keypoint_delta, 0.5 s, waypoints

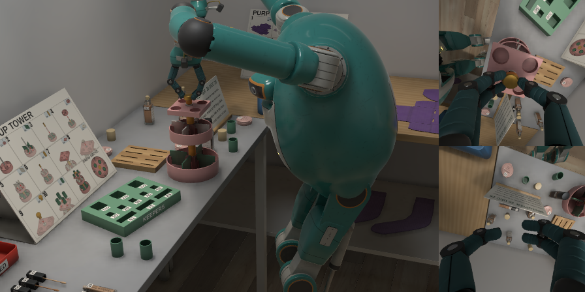R -85 607 2126, 1 100 0, -3 0 -100, 30, tips 0 -24 130, 12 23 131, -12 23 131. L -116 659 1772, 0 100 0, -100 0 5, 18, tips 0 18 145, 12 -17 146, -12 -17 146. Base. Camera 914, -2 42 91, 100 4 0

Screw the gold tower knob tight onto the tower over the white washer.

R500500500500500496501500505t500500500i500500500m500500500 L502500502527500516471500478t500481491i500516494m500516494 B500500500
